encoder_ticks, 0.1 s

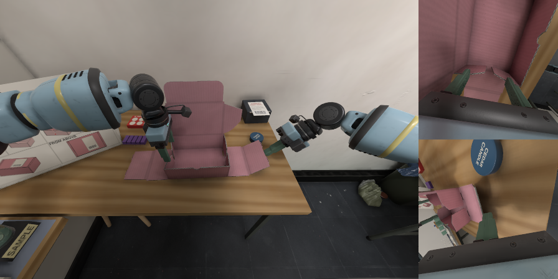R joints 113 56 -90 90 122 -63 21, 546 -226 48, -2 65 -76, 3 -76 -65, 0. L joints 126 33 -95 96 95 -85 -25, 536 135 87, 1 -5 -100, -100 -4 0, 78. Torso joints 334. Base. Head -1 46. Camera 217 -2 456, 70 -1 -72, -1 -100 0
3330,2683,1021,3075,3441,1333,2285,0,3487,2421,970,3145,3123,1086,1767,78,334,0,0,2048,2040,2569

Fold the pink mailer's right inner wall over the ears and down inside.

3329,2678,1022,3075,3443,1334,2285,0,3478,2419,965,3141,3119,1093,1764,78,334,0,0,2048,2039,2568
